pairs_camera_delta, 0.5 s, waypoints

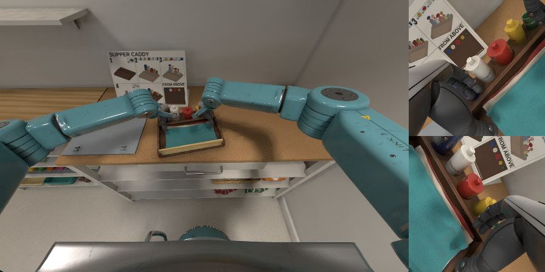R 18 -75 635, 22 62 76, -41 -64 65, 58, tips 15 11 125, 21 84 125, 4 84 126. L -171 -57 621, 1 62 79, 5 79 -61, 56, tips 15 -12 124, 21 -82 126, 4 -83 126. Base. Head 0 52. Camera 1359, 0 -62 -79

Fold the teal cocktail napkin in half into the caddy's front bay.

R: position x=+41 y=-1 z=-53 rotation rx=+1.0 ry=-3.6 rz=+6.0 grip=+38 thumb thumb_x=+0 thumb_y=-23 thumb_z=-2 index index_x=+0 index_y=+22 index_z=-1 middle middle_x=+0 middle_y=+23 middle_z=-1 | L: position x=-14 y=+14 z=-63 rotation rx=-0.1 ry=-0.1 rz=+0.0 grip=+40 thumb thumb_x=+0 thumb_y=+25 thumb_z=-2 index index_x=+0 index_y=-23 index_z=-1 middle middle_x=+0 middle_y=-24 middle_z=+0 | base forward=+0 left=+0 turn_left=+0.0 | head pan=-0.1 tilt=+0.0
